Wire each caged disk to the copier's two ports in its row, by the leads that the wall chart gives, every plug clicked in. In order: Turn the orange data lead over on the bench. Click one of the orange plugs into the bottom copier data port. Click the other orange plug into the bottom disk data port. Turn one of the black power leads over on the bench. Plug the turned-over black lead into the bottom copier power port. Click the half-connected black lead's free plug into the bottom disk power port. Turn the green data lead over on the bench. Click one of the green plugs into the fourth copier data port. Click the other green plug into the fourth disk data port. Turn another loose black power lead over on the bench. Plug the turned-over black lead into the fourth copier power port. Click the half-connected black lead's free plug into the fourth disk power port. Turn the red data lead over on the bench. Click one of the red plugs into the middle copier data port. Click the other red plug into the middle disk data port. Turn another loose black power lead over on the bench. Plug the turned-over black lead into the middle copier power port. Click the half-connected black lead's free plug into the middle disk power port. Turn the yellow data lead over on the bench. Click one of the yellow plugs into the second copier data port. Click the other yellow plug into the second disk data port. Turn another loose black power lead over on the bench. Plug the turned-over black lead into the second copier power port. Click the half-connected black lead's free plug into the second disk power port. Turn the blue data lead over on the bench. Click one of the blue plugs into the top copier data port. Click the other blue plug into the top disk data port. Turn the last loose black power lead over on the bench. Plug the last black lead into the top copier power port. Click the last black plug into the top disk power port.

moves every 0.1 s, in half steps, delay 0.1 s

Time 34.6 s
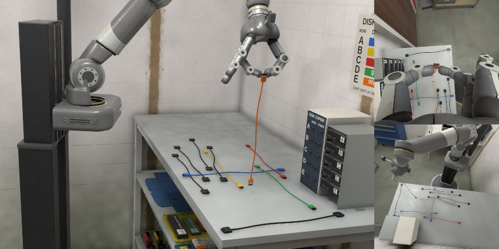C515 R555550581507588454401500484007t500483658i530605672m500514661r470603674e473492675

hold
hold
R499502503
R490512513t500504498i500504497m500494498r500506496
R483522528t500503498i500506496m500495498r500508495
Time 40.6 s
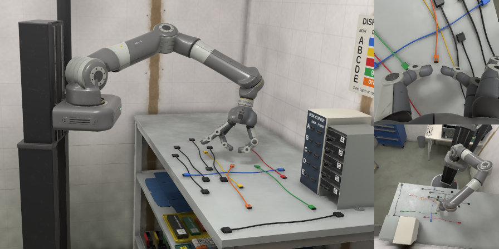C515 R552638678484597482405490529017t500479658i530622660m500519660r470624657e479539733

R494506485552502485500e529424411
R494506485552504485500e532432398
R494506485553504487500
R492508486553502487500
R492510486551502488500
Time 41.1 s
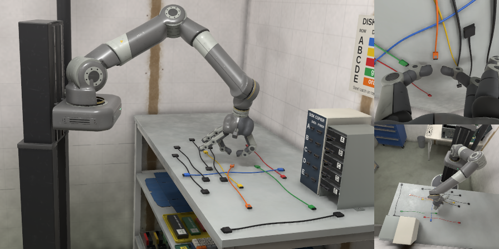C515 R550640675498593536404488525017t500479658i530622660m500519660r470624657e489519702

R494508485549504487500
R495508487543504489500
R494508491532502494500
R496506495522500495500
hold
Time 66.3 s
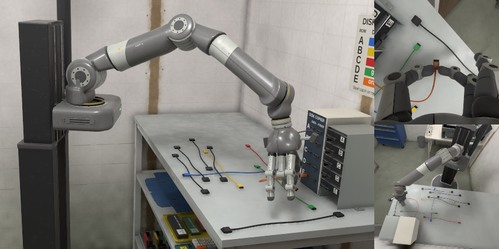C515 R587631581524596485454497411007t500483658i530596676m500513660r470596676e498527647

R537510533498454484500
R531514535497456477500
R526514533500458472500
R523516530501458470500
R521516526502460469500
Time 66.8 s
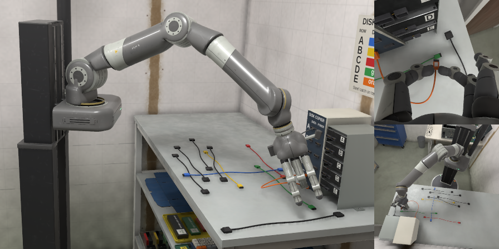C515 R597634590546589497496499400007t500483658i530596676m500513660r470596676e492522635

R524516523504462473500
R527516519505470476500
R531516518507476480500
R529514514506486487500
R526512511504494494500
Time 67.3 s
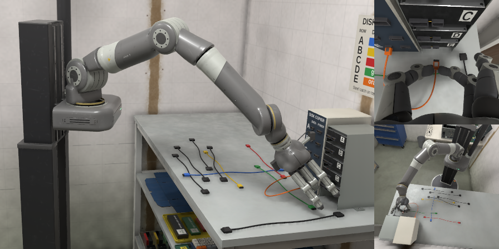C515 R604637596562577515525499403007t500483658i530596676m500513660r470596676e487529619

R519510510
R513508506t500510494i500499500m500487494r500499500
hold
hold
hold
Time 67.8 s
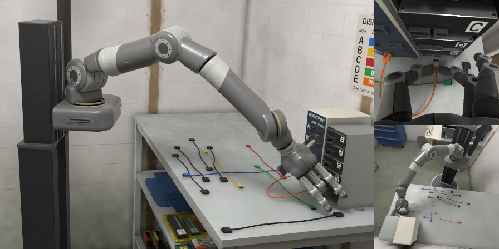C515 R609639598563576518527500404007t500483658i530595676m500514661r470595676e489534618

Ri500499500m500485492
hold
hold
R503500501498500501500
R505500502494504502500
R507502501493506505500
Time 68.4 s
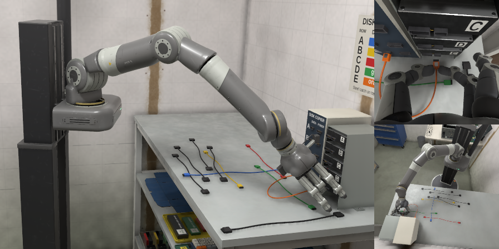C515 R609639598563576517527499404007t500483658i530594676m500514661r470595676e490533619

R507500501491506506500
R507500501491506506500
R505500502493506505500
hold
hold
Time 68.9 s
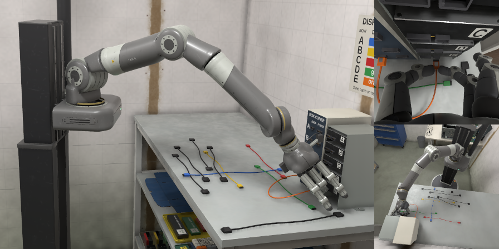C515 R611640598560579509522494403007t500483658i530594676m500514661r470595676e493532626

hold
hold
hold
hold
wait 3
R500498500497500499500
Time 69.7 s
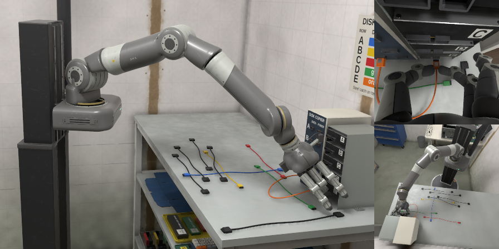C515 R611640598560580508522494403007t500483658i530594676m500514661r470595676e493532626

R503498501
R503498503496502500500
R503500501496504500500
R503500501
R504500500497500499500
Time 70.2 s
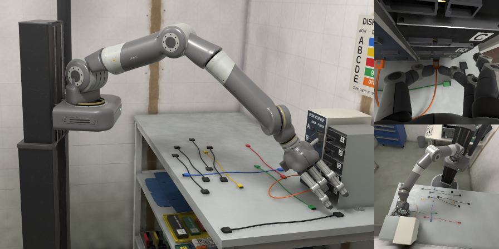C515 R612639598561579505520491402007t500483658i530594676m500514661r470595676e493531628

R505500502
R505500502
hold
R503500501t500508495m500485491
hold
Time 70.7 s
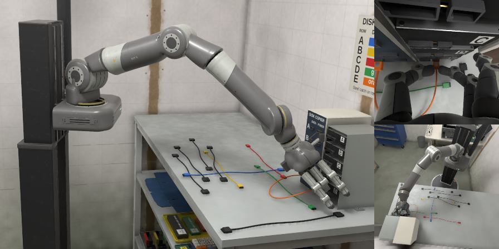C515 R613640598561579504520490403007t500483658i530594676m500514661r470595676e494532628

hold
Rt500504498m500492496
Rt500501500m500499500
Rt500498500m500502500
Rt500497500m500503500
R500500500m500503500
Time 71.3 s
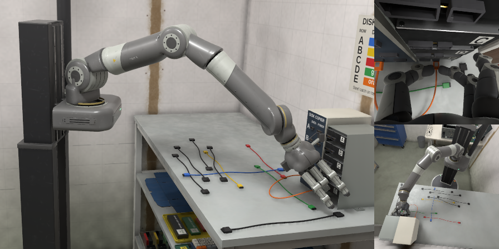C515 R613640598561579504520490403008t500483658i530594676m500514661r470595676e494532628

Rt500499500i500514493r500514493
Ri500520489m500501499r500520489
Rr500520488
R496500500504498499500i500515489m500500499r500516489
R490500496509494496500i500512491r500511491
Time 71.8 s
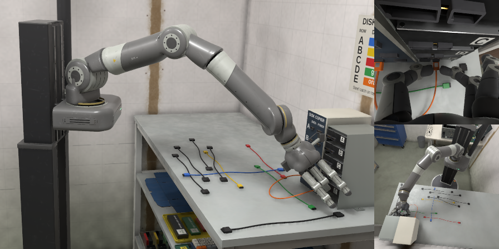C515 R613640598561579505520490403013t500481658i530613666m500517660r470615665e494532627

R486502493515490494500i500509493r500507494
R484502493516488491500i500505496
R487500494512492493500t500502499m500497499
R495502498t500507497i500497502m500489495r500497503
R500506500502498499500t500502499i500501499m500496498r500501500
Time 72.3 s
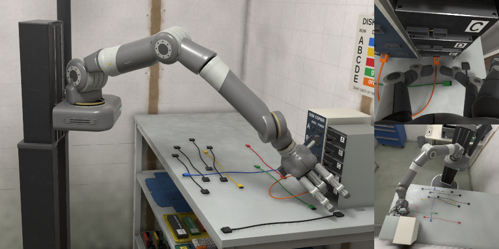C515 R610640597564574518527499404010t500482658i530623658m500515660r470624658e488535617

R501510502t500507496i500496503m500489494r500496503
R500508500t500500501i500502498m500500501r500501499
R500504500t500499502i500503498m500504504r500504497
R501504502m500507505r500505496
Rm500505502r500504497
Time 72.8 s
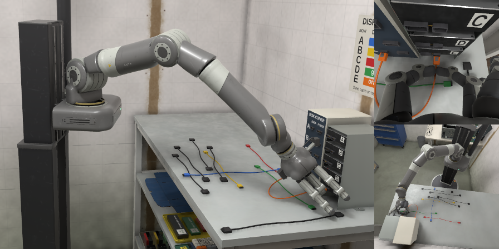C515 R610642597564574518528500404002t500485657i530625657m500511659r470622659e489536616

R503500501m500502500
R507498501
R510500504
R512500504
R517500504
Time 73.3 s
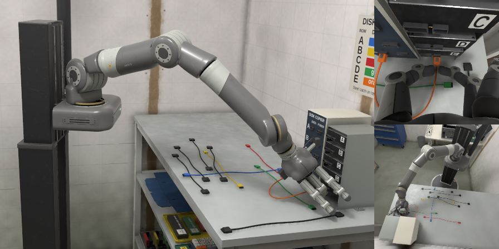C515 R611642598564574518528500404005t500485657i530625657m500514660r470624658e490537617

R519500505
R521498504t500499502m500500501
R521498504t500500502i500499501m500498500
R524498505t500502500i500496503m500494498r500498502
Rt500505499i500492506m500491496r500494505
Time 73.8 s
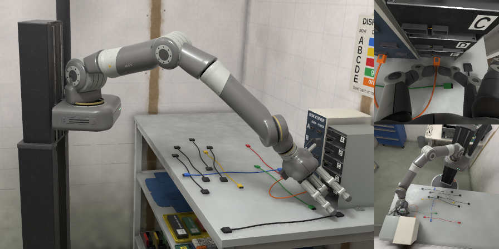C515 R611642598564575518528500404005t500485656i530625657m500513659r470624658e490538617

R519496505t500506499i500493506m500491495r500490508
R514494503t500504500i500492506m500494497r500491507
R505492502t500503501i500492506m500496498r500492506
R496490500t500502502i500492506m500497500r500492505
R488486498t500500501i500497502m500498499r500496503
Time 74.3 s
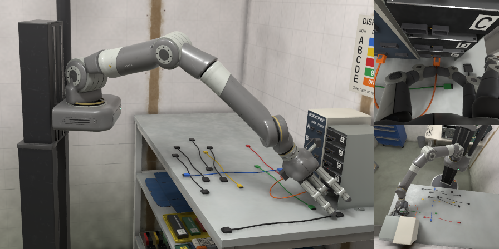C515 R611642598564574519528500404000t500487655i530612667m500509658r470612667e489537617

R484480498t500497501i500505496m500503500r500505496
R483480496t500493501i500511491m500507500r500513491
R487484494t500492502i500513489m500510502r500514488
R491494495i500509492
Ri500505496m500504501
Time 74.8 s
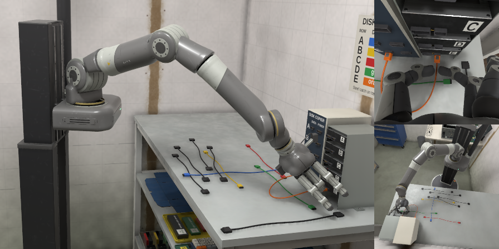C515 R608638597564574518528500404012t500481657i530621659m500517659r470621660e487532616

R501498502
hold
hold
R492490497t500495500m500505500
R484480493501504502500
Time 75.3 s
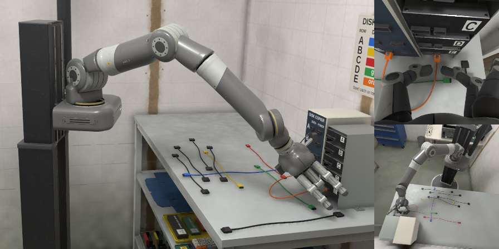C515 R607638597564574518528500404017t500479658i530625657m500519660r470624657e486531616

R471470488499516507500
R459468484498526512500
R452470478497538519500
R448476472497548525500
R452482472500554526500
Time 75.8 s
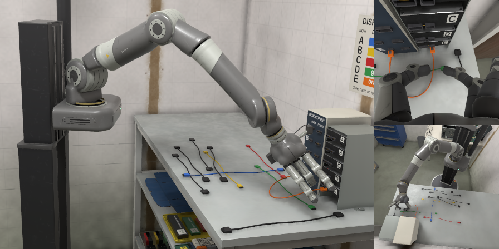C515 R597630592559581503504501400026t500475658i530625657m500524660r470624657e486516630

R456488472500556528500
R458492470503558529500
R459492467506562530500
R455494464508564529500
R455494462511564528500
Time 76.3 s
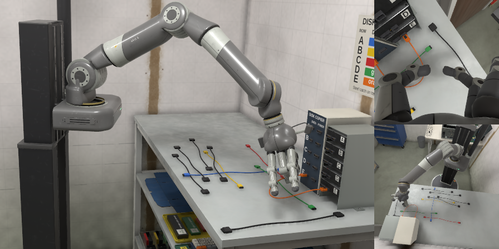C515 R584628583531593482450500413026t500474658i530625657m500524660r470624657e496520653

R452498461515564526500
R450500457519564525500
R450502457523564521500
R450504457526564517500
R448506456528564515500
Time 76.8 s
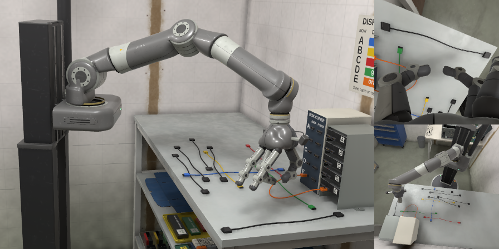C515 R571627573503599488412497452026t500474658i530625657m500524660r470624657e501532647

R449508458529562512500
R449508460531562507500
R449508460531564502500
R449510460532564498500
R450512462530564494500
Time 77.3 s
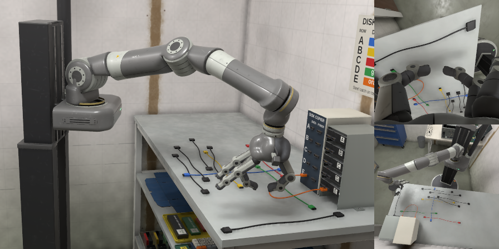C515 R556629561497598520402494516026t500474658i530625657m500524660r470624657e495545621

R453512465529564491500
R454512467528562489500
R455514469526562485500
R456516470525564481500
R457520474520560481500e484472492
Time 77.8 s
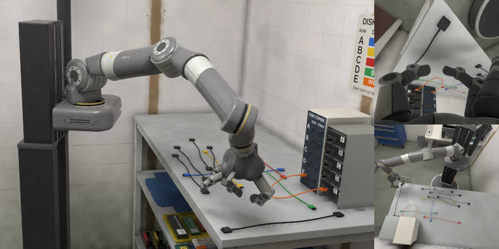C515 R544632552526588538428491569026t500474658i530625657m500524660r470624657e487540611

R458526476516554481500e489480494
R463530478513544484500
R466532479510532487500
R474530483505522491500
R482522488502512495500
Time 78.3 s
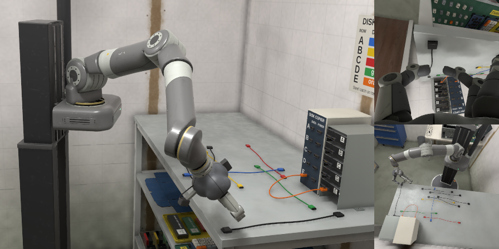C515 R534640546555577532462489592026t500474658i530625657m500524660r470624657e484538608

R489512494501506497500
hold
hold
hold
hold
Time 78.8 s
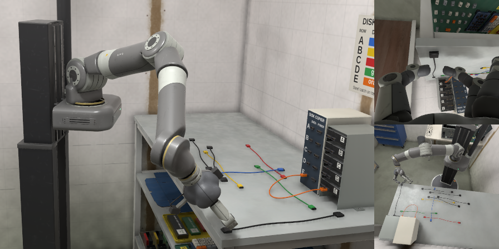C515 R533642544558576531466489593026t500474658i530625657m500524660r470624657e483539607

hold
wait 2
R499510498
R499520496
R499528496
R497532499
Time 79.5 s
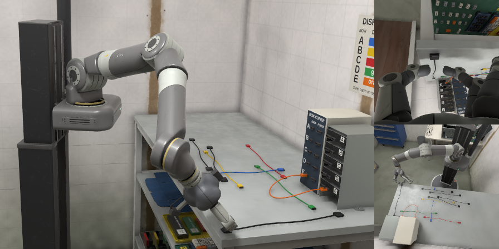C515 R533645544557576531465489593026t500474658i530625657m500524660r470624657e483541606

R498526501
R500516500
R500508500
hold
hold
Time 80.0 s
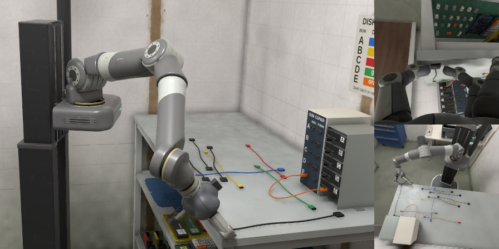C515 R532650544557576531465489593026t500474658i530625657m500524660r470624657e483544605

Rt500507500m500495500
hold
Rm500495500
Rm500495500
Rt500498500m500498499
Rt500500498i500496503m500495497r500499502
